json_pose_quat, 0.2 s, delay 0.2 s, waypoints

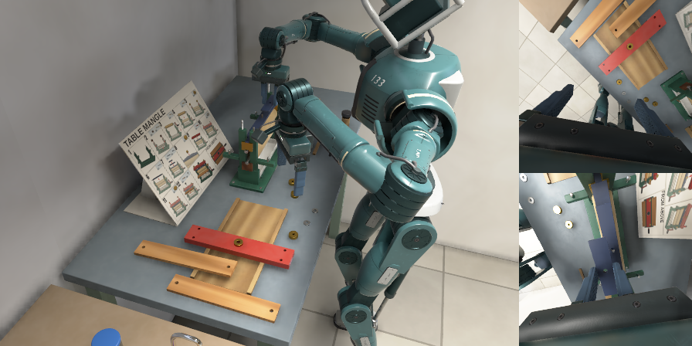R 406 -184 244, 1 0 -100, 96 -26 1, 28. L 337 291 305, 1 0 -100, 34 -94 0, 110. Base. Camera 350 1136 952, 5 -79 -61, -100 -7 0
{"right": {"position": [0.406, -0.184, 0.244], "rotation": [0.002, 0.795, 0.607, 0.004], "gripper": 0.028}, "left": {"position": [0.337, 0.291, 0.305], "rotation": [0.000, -0.985, -0.172, -0.004], "gripper": 0.110}, "base": [0.000, 0.000, 0.000]}

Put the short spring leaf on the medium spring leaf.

{"right": {"position": [0.421, -0.175, 0.235], "rotation": [0.005, 0.792, 0.611, 0.005], "gripper": 0.016}, "left": {"rotation": [0.003, -0.986, -0.169, -0.004]}, "base": [-0.001, 0.000, 0.000]}
